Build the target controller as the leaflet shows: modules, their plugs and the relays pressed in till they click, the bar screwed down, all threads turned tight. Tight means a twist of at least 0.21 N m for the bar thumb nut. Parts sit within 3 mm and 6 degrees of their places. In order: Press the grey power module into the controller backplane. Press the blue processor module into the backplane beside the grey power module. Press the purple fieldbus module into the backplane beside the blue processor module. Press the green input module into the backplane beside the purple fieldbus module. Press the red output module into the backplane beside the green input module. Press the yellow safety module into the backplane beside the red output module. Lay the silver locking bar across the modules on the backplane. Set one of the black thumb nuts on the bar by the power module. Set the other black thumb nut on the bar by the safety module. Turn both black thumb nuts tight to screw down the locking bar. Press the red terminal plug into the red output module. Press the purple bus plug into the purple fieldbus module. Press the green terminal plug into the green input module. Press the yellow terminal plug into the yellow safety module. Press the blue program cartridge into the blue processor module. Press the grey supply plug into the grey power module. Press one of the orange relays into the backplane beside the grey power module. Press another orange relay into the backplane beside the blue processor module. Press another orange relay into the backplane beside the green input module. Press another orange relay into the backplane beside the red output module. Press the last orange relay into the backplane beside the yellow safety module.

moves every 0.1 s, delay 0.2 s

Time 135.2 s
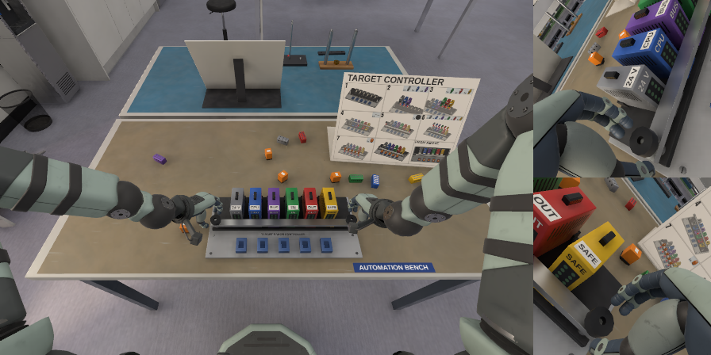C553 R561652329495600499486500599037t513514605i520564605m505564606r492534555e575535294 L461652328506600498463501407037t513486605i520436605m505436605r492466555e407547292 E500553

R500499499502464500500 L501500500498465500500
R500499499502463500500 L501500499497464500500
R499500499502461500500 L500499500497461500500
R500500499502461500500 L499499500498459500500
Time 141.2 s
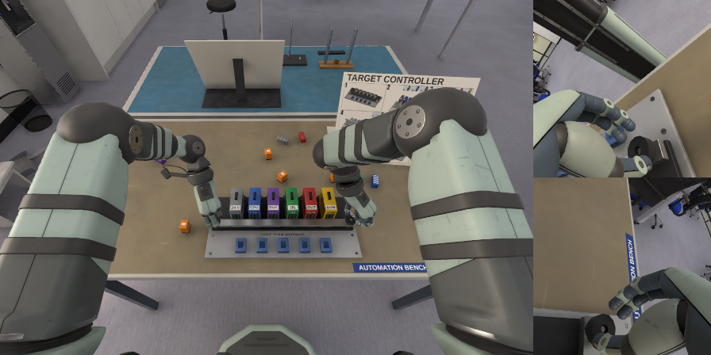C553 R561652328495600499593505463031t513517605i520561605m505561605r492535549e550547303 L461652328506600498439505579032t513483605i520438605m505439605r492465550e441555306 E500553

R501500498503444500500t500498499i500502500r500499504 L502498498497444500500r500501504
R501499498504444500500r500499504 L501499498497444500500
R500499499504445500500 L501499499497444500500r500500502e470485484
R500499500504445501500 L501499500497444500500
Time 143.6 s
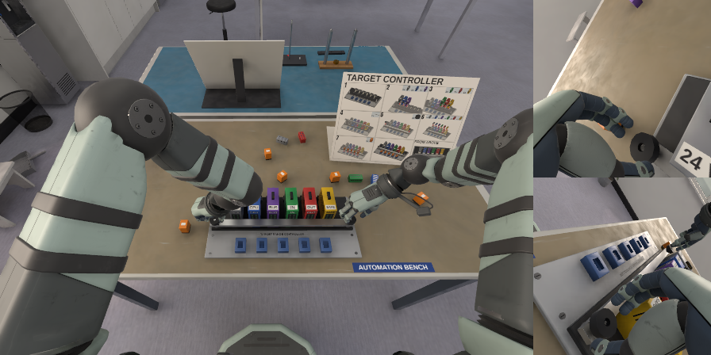C553 R560652329495600500413495450037t513514604i520564605m505564605r492534555e578552300 L461652328506600499600494499037t513486605i520436605m505436605r492466555e461547302 E500553

R495508498501474500500 L503509498498474500500t500495500
R497508498501487500500t500504500i500496500m500496500 L502508498499486500500t500495500i500505500m500505500
R499505498501494500500t500503500i500496500m500496500 L500505498500493500500t500495500i499500500m500505500
R500502498500500500500t500503500i500496500m500496500 L500503499500500500500t500496500i499500500m500499500
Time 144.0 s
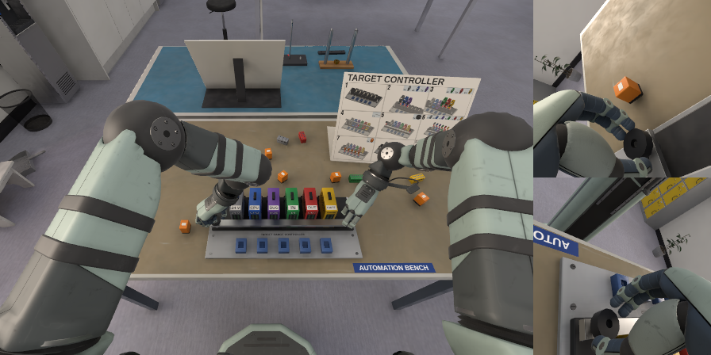C553 R559655328494600499435496424029t513518604i520560605m505560605r492534555e571559304 L463655328506600499594495534027t513480605i521440605m505441605r492466555e462554304 E500553

R499501498500508499500t500498500i500496500m500496500 L500502499501509500500t500498500m500499500
R499500499499527499500i500496500m500498500 L500501499502528500500t500493498i500506499m500504499r500500499
R499499499498546500500t500504500i500499500 L500499499503546500500t501485496i499511498m500510497r500500498e501482494
R500499499497556501500t501513498i499495499m500495498r500500498 L500499498504555500500t502479493i499514497m500513496r500500497
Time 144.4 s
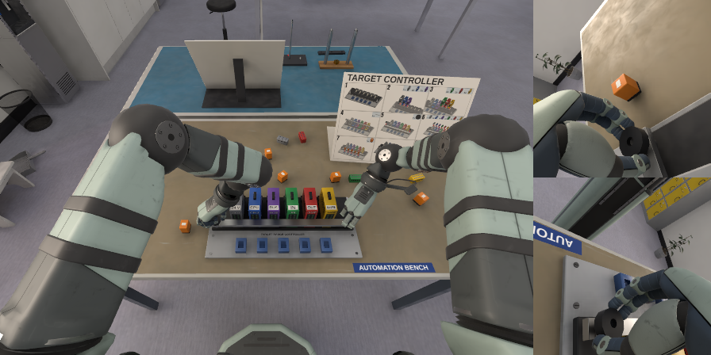C553 R559656328495600500419496441027t513517604i520556605m505557605r492534555e573558304 L463656328505600499599495509025t513478604i520440605m505441605r492466555e463553303 E500553

R500499499497558501500t502521494i498492497m500491496 L500499499504558499500t501486496i499509498m500508497
R499499499497557500500t502521494i498490497m499490496r500500497 L501499499504558499500t501485495i499511497m500509497r500500498
R499499499497556500500t503521494i498489497m499488496 L501499499504556499500t501483494i498512497m499510496r500500498
R499498500497553500500r500500498 L501499499504552499500t502481493i498513496m500511495r500500498
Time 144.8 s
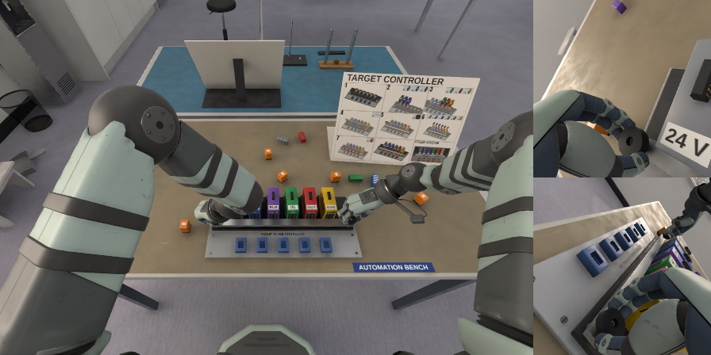C553 R559656329495600499402495520023t512521604i520556605m505557605r492534553e584550297 L462656328505600499574495433023t513477604i520440606m505442605r492466552e461545301 E500553

R499499499498547500500r500500498 L501498499503548499500m500512496r500500498
R500499499498543500500r500500498 L501498499503545499500r500500498e461491500
R500499499498539500500 L501498499503540499500r500499498
R500499499498537500500t503521493r500500498 L501498499503537499500
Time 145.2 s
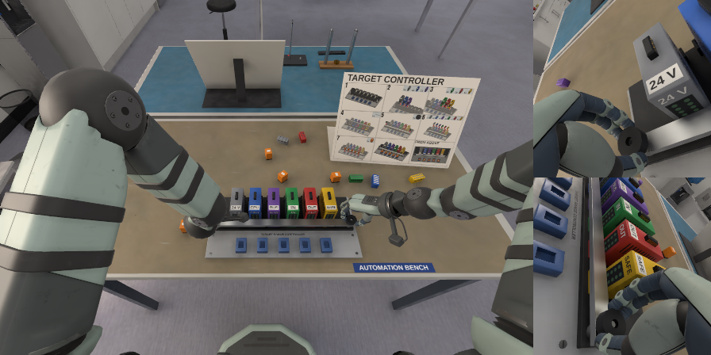C553 R559656328495600499430497572023t512520604i520555605m504556605r492534550e588544292 L462656328505600498524497403023t512476604i520441605m505442605r492466550e451540300 E500553

R500499498498537500500 L502498499503537499500
R500499498498537500500e485494505 L501498499503538499500i499512497r500499499
R500500498498538499500r500501499e478494508 L501497499503539499500
R500500497497538500500 L501497499503540499500
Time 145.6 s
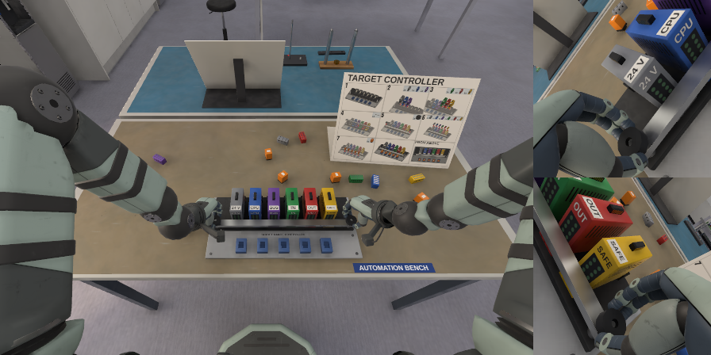C553 R560656328494600499483500599022t512521604i520556605m504556605r492534549e585541292 L462657327505600498466500406023t512477604i520441605m505442605r492465548e431541299 E500553

R500500497497537500500 L501497499503538499500t502483495i498510497m500510496r500499499
R500500497497536500500 L501497498503537499500t502481494i498511497m500511495
R500500497497536500500t503520494i499488496r499501499 L501497498503537499500
R500500497497541500500 L501497498503541499500t502487497i499508498m500508497
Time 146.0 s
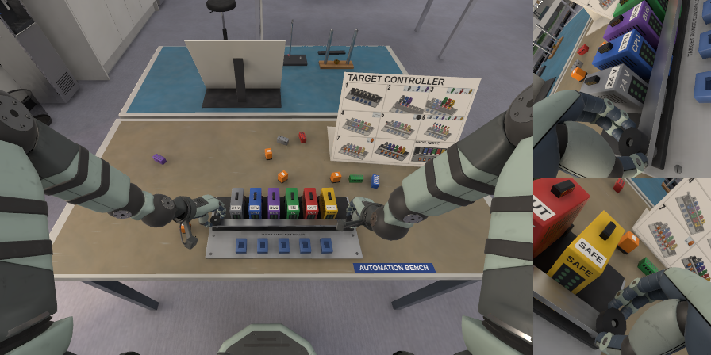C553 R560656328494600500535502594022t512521604i520556605m504557605r492535548e569539297 L462656327505600499422503437023t512477604i520441605m505443605r492464547e422544297 E500553

R499500497497546499500 L501497498503546500500t502485496i499509498
R499500497496551499500 L501498498504550500500t502485496
R499500497496555500500 L501498497504554500500t502483495m500509496
R499500497496557501500 L501498497503556500500t502486496i499508498m500508497
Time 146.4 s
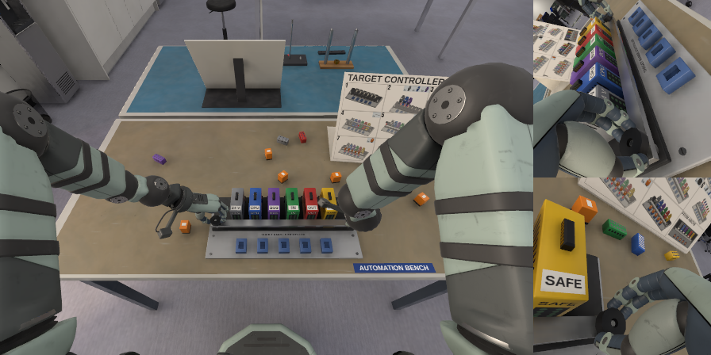C553 R560656328495600500580504560022t512521604i521555605m504556605r491536547e552541300 L462656328505600499401505490023t512478604i520442605m505443605r492464547e425548300 E500553

R499500497496558501500 L500498497503558500500
R498500497496558501500 L500498497503557500500t502484495m500509496
R498500497496558501500 L500499497503557500500t502482494i498510497
R498500498496558501500 L500499497503558500500t502479493i498511497m500511495
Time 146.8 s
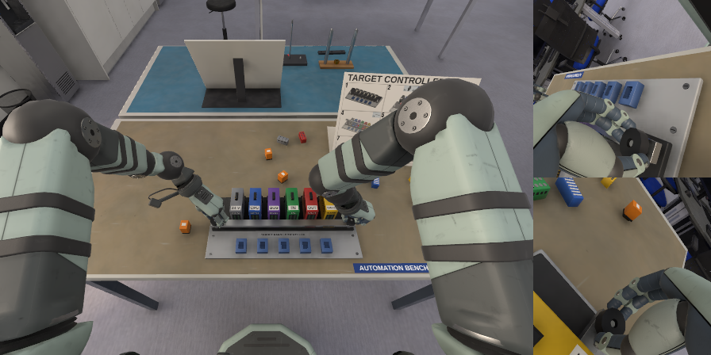C553 R560656328496600500598504482022t513520604i521555605m504556605r491536547e550548303 L462656328506600499425505565023t513478604i521442605m504443605r492464547e437555305 E500553

R498500498497558501500 L500499496503558500500
R498500498498549501500 L500498497503548500500
R498500499498533501500 L500498497502532501500m501510496
R498499499499518501500t501522493i498490497r500501500 L499499497501517500500
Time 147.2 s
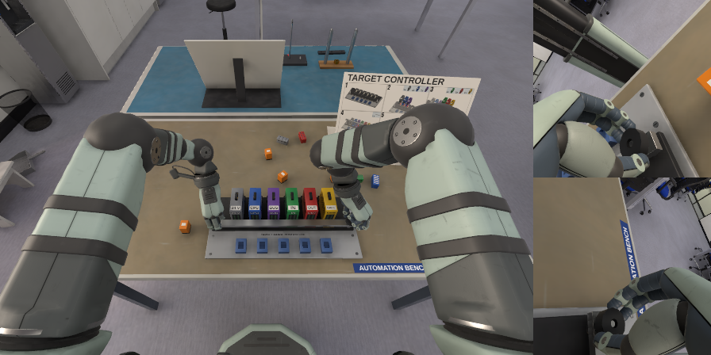C553 R560656328496600500557502418022t513520604i521555605m504555605r491536547e554558306 L462656328506600499493502600022t513478604i520442605m504444605r492464547e454561306 E500553

L498499497500507500500
hold
hold
Rt501516496i498493498m500492497 L498498498500498500500t500484495i499507498m500506497
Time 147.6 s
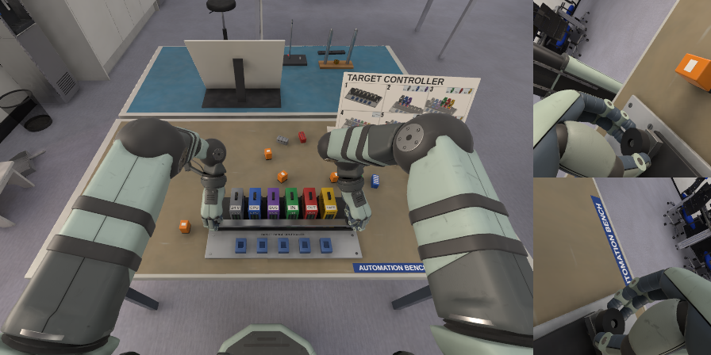C553 R560656328495600499543501410022t513520604i520555605m504556605r491537547e556561307 L463656328506600499510501600023t514478604i520442605m505444605r492464547e460562306 E500553

R498498499501497501500t500505499i500498499m500498499 L498497498500496500500t500495499i500502499m500502499
R500492499501491501500t500499500i500501500m500501500 L496491498500490500500t500501500i500499500m500499500
R501487499501483500500 L494486498500483500500
R502488498502467500500t500499500 L494488498499467500500t501500500i500499500
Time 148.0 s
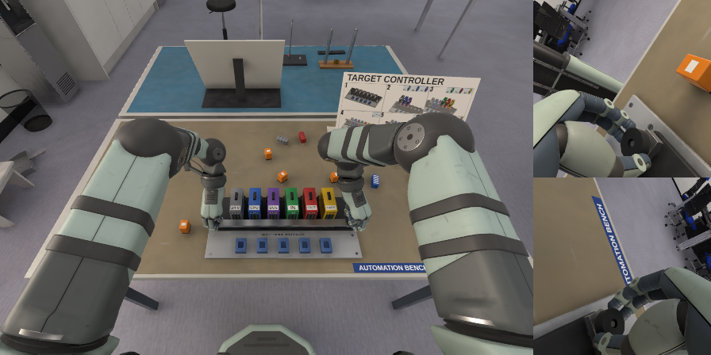C553 R560655328494600499547502412025t513519605i521556605m504557605r491537547e556559306 L462655328506600498504501600025t513480605i521442605m505443605r492464547e458561306 E500553

R501495497503453500500t500499500i500502500m500501500r500499501 L496496497497453500500t500503500i500497500m500498500r500501502
R500499498503446500500t500496500i500506500m500505500r500499504 L497499498496445500500t499506500i500494500m500494500r500501504
R500499499503444500500t500495500i500507500m501507500r501498505 L498499499497444500500m500494500r500502505e452488494
R501499499503444500500r501498506 L499499499497443500500i499497500m500495500r500501505
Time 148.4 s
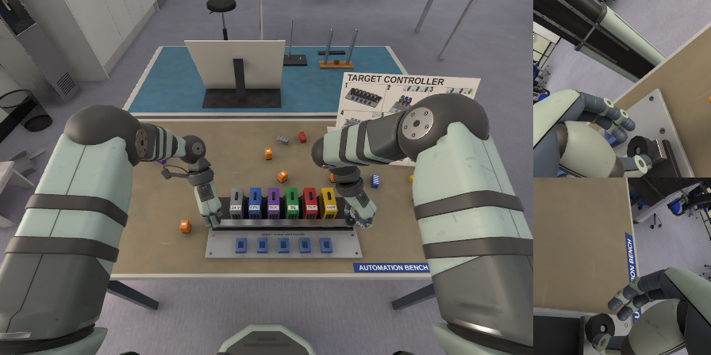C553 R561652328495600499588504453028t513518604i520558605m504559605r491536548e553549304 L461652328505600499447504585030t514482604i520439605m505441605r492465549e442555306 E500553

R501499498504445500500r500499504 L500499498497445500500r500501504
R501499498504445501500r500499503 L501499498497445500500r500500503
R501500499504444501500 L501499499497444500500
R501500500503444500500r500500501 L501499499497444500500r500500501
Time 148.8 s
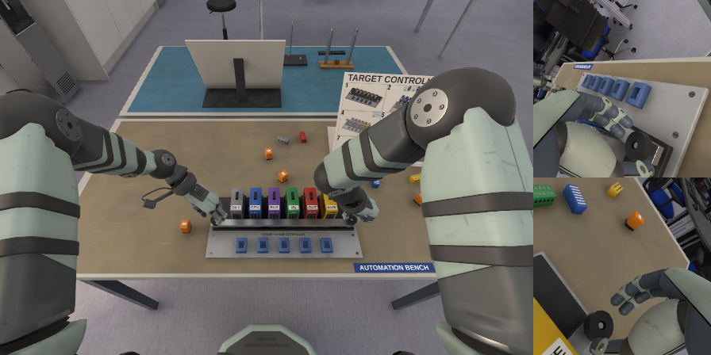C553 R561652328495600499595505532037t513514604i520563605m505564605r492534554e551540300 L461652328506600499402506520037t513485604i520436605m505436605r492466554e427548301 E500553

R501499500504445500500 L501499499497445500500
R501499500504451500500e544493491 L501499499497452500500
R502499499503459500500 L502499500498459500500
R502499500502463500500 L502499501498463500500
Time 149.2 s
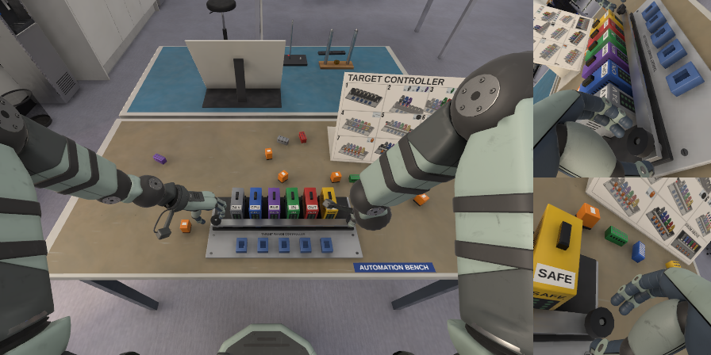C553 R561652328495600499540503592037t513514604i520563605m505564605r492534555e564536297 L461652328506600498419504441037t513486604i520436605m505436605r492466555e420542296 E500553

R501500500502463500500t500501500 L501500500498463500500
R500499501503463500500 L501500499498463500500e515494503
R500499500503462501500 L501500499498463501500e513497503
R499498500503463501500 L500499499498464501500
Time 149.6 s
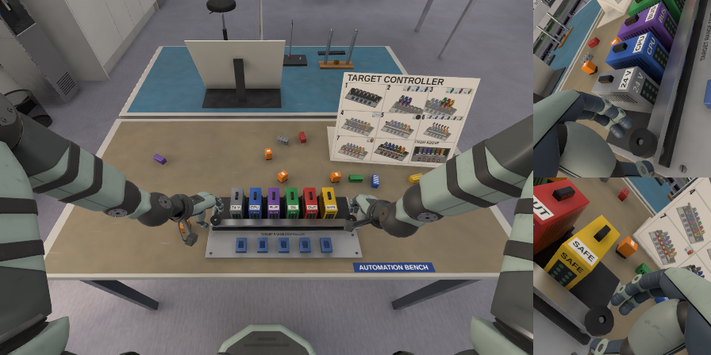C553 R561652328495600499495501600037t513514605i520563605m505564605r492534555e584537290 L461653328506600498455501411037t513486604i519436605m505436605r492466555e424539296 E500553

R499499499503463500500 L500499499498464500500
R499499500503463500500 L500499500498464500500
R500500499502462500500 L500501500497462500500
R500499499502460500500 L500500500497460500500e546507505
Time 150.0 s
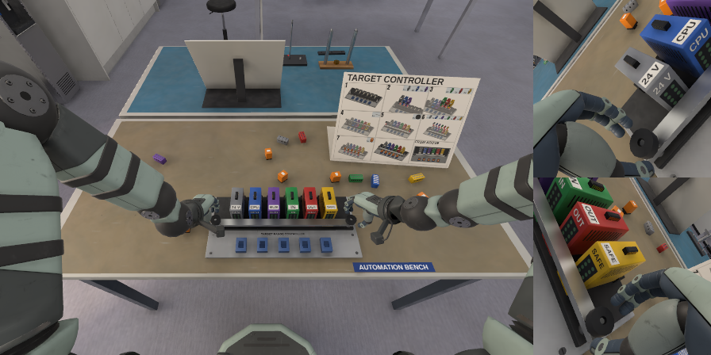C553 R561652329494600500446497584036t513515605i520563605m505564605r492534555e593541287 L461652328506600499504498400037t513486604i519436605m505436605r492466555e439537299 E500553

R499499499502458499500 L499500500498457501500
R498499499503453499500 L498500499497451501500
R498499499503447500500 L498500499497446500500
R498499498503444500500 L499499500497443500500
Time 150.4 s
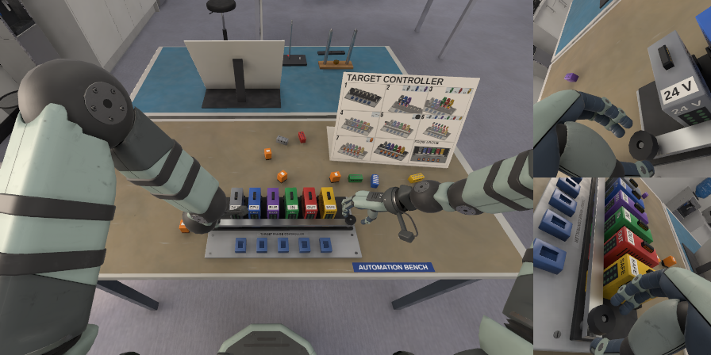C553 R561652329495600500404495529036t513515605i520563605m505564605r492534555e591544291 L461652328506600498568495427037t513486604i519436605m505436605r492466555e456540300 E500553

R497500498503444500500 L500500500496443500500
R497500498503444499500 L500500499496443500500
R497500498502447499500t500502500i499499500m500498500 L500500498496447500500t500498500i500501500m500501500
R496503498501459500500t500505500i499496500m500495500 L501504498497460500500t500495500i500504500m500505500
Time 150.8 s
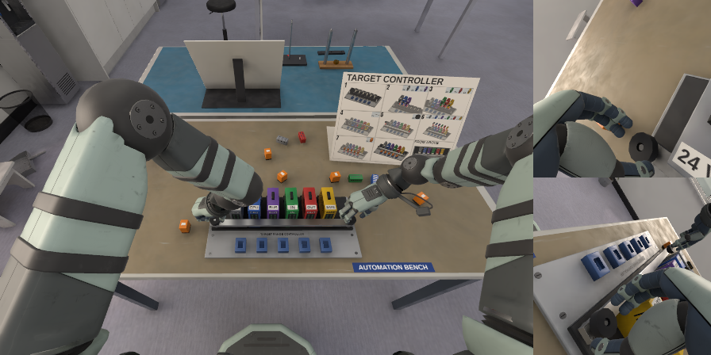C553 R560652329495600500409495459036t513515605i520563605m505564605r492534555e580552299 L461652328506600499599494490037t513486604i519436605m505436605r492466555e461547302 E500553

R495508498501474500500 L502509498498474500500
R497508498501487500500t500505500i500496500m500495500 L502509498499486501500t500495500i500504500m500505500
R499505498501494500500t500504500i500496500m500495500 L501505498499494500500t500496500i500504500m500505500
R499502498500500500500t499499500i500496500m500495500 L500502498500501500500t500496500i500499500m500499500
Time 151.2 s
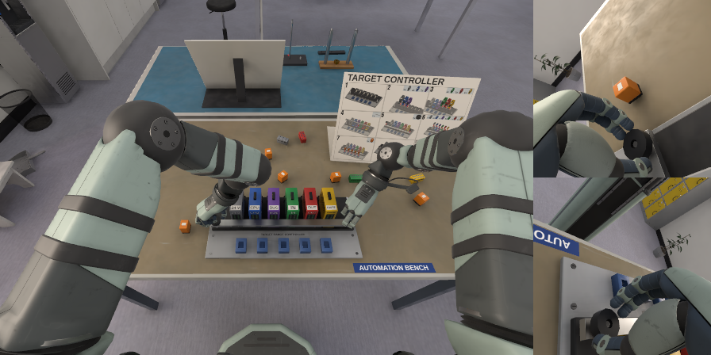C553 R559655328494600499435496424027t513519605i520559605m505558605r492534555e572558304 L463655328505600499594495534028t513480604i520439605m505440605r492466555e462555304 E500553

R499501498499508500500i500496500m500499500 L500501498501508499500t500496500m500499500
R499500499499527500500t500502499i500501500 L500501499502527499500t500497499i500502499m500502499
R500500499498546500500t501513498i500499500m500497499r500500499 L499500499503546500500t500490497i500508499m500507498r500500499e500484495
R500499498497556500500t502520495i499494498m500492497r500500497 L500499498504556500500t501482494i499512498m500511497r500500497
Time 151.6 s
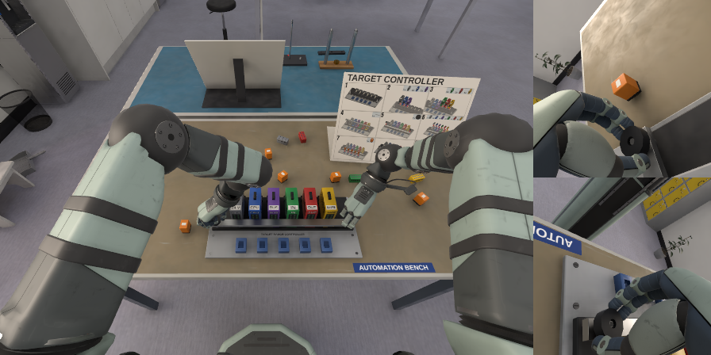C553 R559656328495600500419495442026t512518604i520558605m505557605r492534555e575557303 L463656328506600499599494509026t513478604i520439605m505440605r492466555e462553303 E500553

R499499498497557500500t503522494i499490497m499489496 L500499498504557500500t501486496i499509499m500508498
R498499498497558500500t504522493i499489497m499488495 L500499499504557499500t501485496i499510498m500510497
R499499498497557500500t505522493i499490497r500500498e526484478 L500499499504557499500t501483494i499511497m500511496r500500498
R499499499497553500500r500500498 L500499499504553499500t501481494i498512497m500512496r500500498
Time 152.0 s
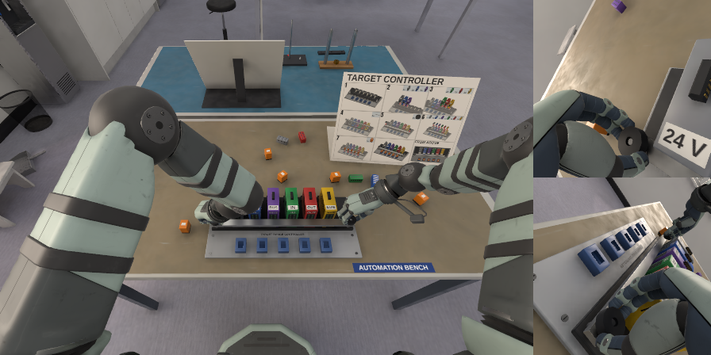C553 R559656329495600500401495510023t511521604i520556605m505556605r492534553e587550295 L462656328505600498581495442023t513476604i520440605m505441605r492466552e461545301 E500553

R499499498497548500500r500500498 L501499499504548499500r500500498e471490500
R499499498498543501500 L501499499503543499500r500500498e465491500
R499499498498539501500r500500498 L501499499502540499500r500500498
R499498498498537500500 L501499499502538499500
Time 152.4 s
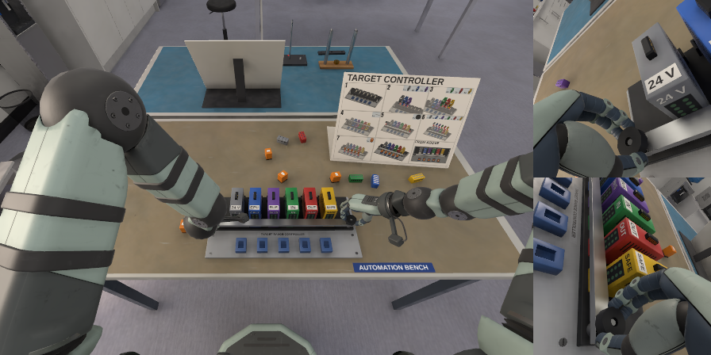C553 R560656329494600500436497577022t512521604i520556605m505556605r492534550e594545289 L462657327505600498517497401023t512476604i520440605m505441605r492466550e451541300 E500553

R499499498498536500500 L501498499503536499500
R498499498498537500500t505522493r500501498e484494508 L501498500503537499500t503481494r500499499
R499499497497538500500 L501498500503539499500
R499500497497538500500e464493517 L501498500503539499500
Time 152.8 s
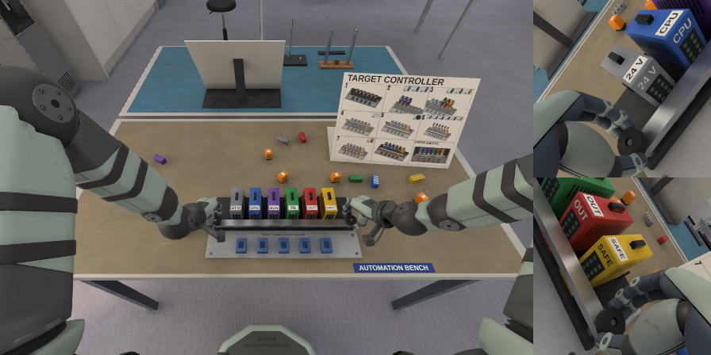C553 R560656329495600500477499597022t512521604i520556605m505556605r492534549e591543289 L462657327505600498472499404023t512476604i520441605m505441605r492466549e431541299 E500553

R498500497497537500500 L501498499503538498500
R498499497498537500500r500501499 L501498499503538498500t503480493r500499499
R498500497498536500500 L501498499503538499500
R498500498497540500500 L501498498503541499500
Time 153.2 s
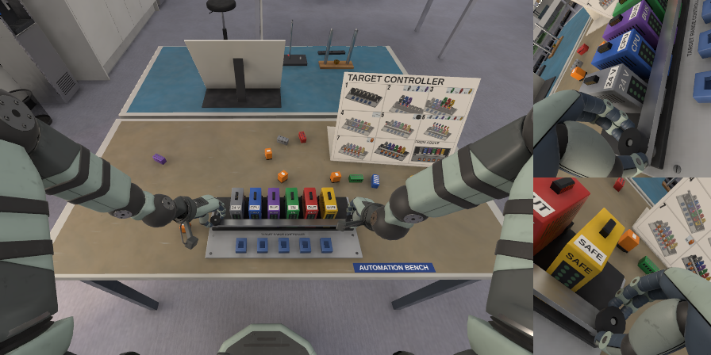C553 R560656328494600499530502596022t513522604i520557605m505557605r492535547e575540296 L462656328505600498427503432023t512477604i519441605m505442605r492465548e422544298 E500553

R498499498497545500500 L501498498503545499500
R498499498497551500500 L501498498503550499500
R498500498497555500500 L502498498503555500500
R498500498496557500500 L501498497503557500500
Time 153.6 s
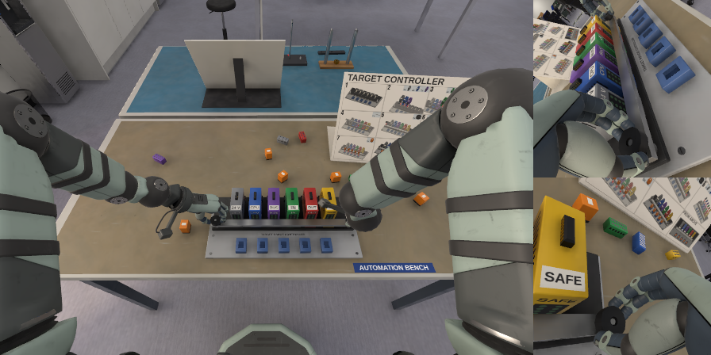C553 R560656328495600500585505552022t513522604i520557605m505556605r492536546e557543301 L462656328506600499400506498023t513477604i520441605m505442606r492464547e425548300 E500553

R499499499496558500500 L501498497503559500500
R499499499496559500500 L501498497503559500500
R499499499497558501500 L501498497503558500500
R499499499497559501500 L500499497503559500500
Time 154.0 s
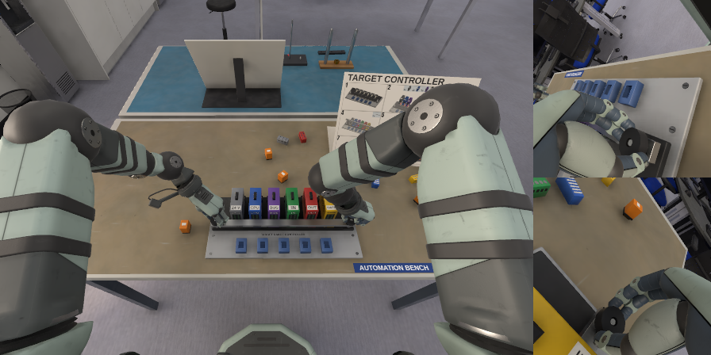C553 R560656328496600499596504473022t514521605i520557605m505556605r492536546e553550304 L463656328506600500431504572023t513477604i520441605m505442606r492464547e437555305 E500553

R499500499497559501500 L500499496503559501500
R499499499498549501500e504521505 L500498496502549501500
R499499499498533501500 L500498497501533501500
R499499499499518500500 L499499497500518501500
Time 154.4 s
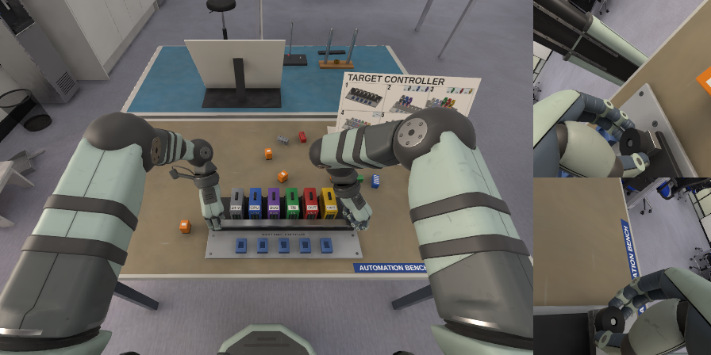C553 R559656328495600500557502418022t513521605i520557605m505556605r492536546e556559306 L462656328506600499493501600023t514478604i519442605m505443605r492464547e455561306 E500553

hold
hold
Rt502521493i498490497m500490497 Lt500480493i499509497m500508496
R499499499500499501500t501510498i499495499m500495499 L498498497500499501500t500490497i500504499m500504498
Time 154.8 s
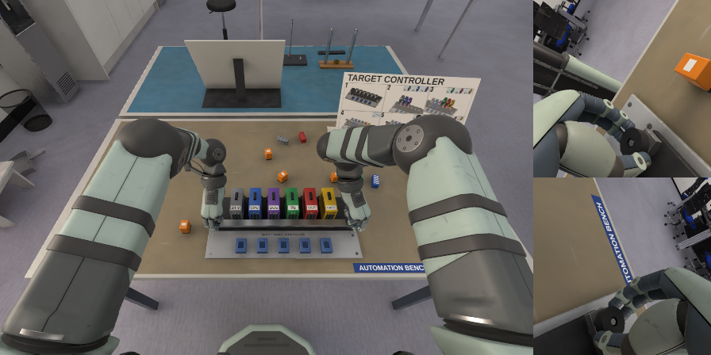C553 R559656328495600499543501410022t513521605i520557605m505556605r492536546e556561307 L463656328506600499509501600023t514478604i520442605m505443605r492464547e459562306 E500553

R500497498500497501500t500499500i501500500m500499500 L498496497500497501500t501500500i500499500m500500501
R501492498501492500500i501500500m500500499 L497491497500492501500t501500500m500499500
R503487498502484500500i500501500m500501500 L495486498499484500500t500499500m500499500
R502489498502469500500t500500499 L494489498498467500500t500499499i500499500m500499499
R501495498502453500500t500498500i500502500m500502500r500500501 L495495499497452500500t499503500i500497500m500497500r500501502
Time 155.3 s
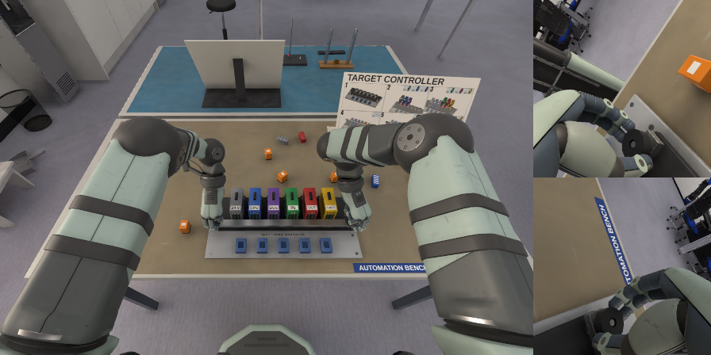C553 R560654328495600499550502413026t513519605i521558605m505558605r492536546e556558306 L462654328506600499501501600026t515480605i520441605m505442606r492464547e456559306 E500553

R500499498503445500500t500494500i500506500m500506500r500499504 L496500499496445500500t499506500i500494500m500493500r500501504
R500499498503444500500t499495500i500506500r500498506 L497500499497444500500t498506500m500494500r500501504
R501499498503445500500r500498506 L499499498497444500500i500498500r500501505e460484490
R501499499504445500500i500501500r500499505 L501498498497444500500r500501504
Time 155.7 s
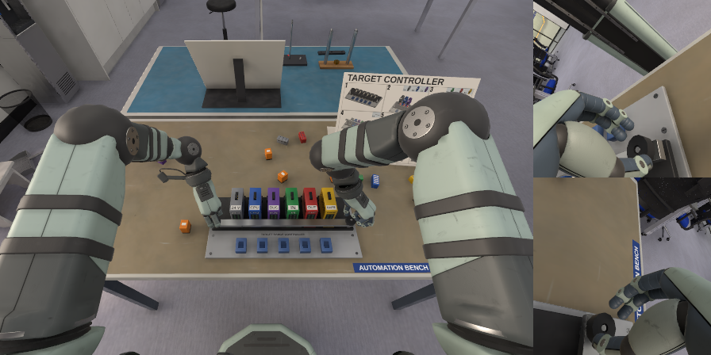C553 R561652328495600499596505473034t513516604i520563605m505562605r492535550e553547303 L461653328506600499431505572035t514484604i520436605m505437605r492465550e438554305 E500553

R501499499504444500500 L501498498496444500500r500501504
R501499499503444501500 L501499499496444500500r500500502
R501499499503444501500r500500501 L501499500497444500500
R501500500504445500500e531489492 L501499500497445500500
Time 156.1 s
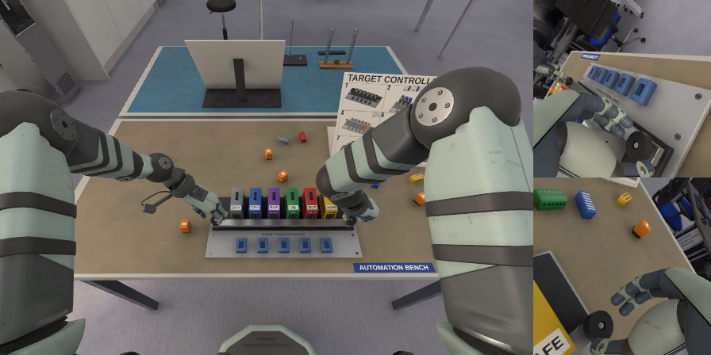C553 R561652328495600499586505550037t513515604i520564605m505564605r492534555e554539300 L461653328506600498400506500037t513486604i520436605m505436605r492466555e425546300 E500553

R501500500504451500500 L501499499498452500500
R501499500503459500500 L501499499498459501500
R501499500502463500500 L502499500498463501500
R501499500502463500500 L501500500498464500500
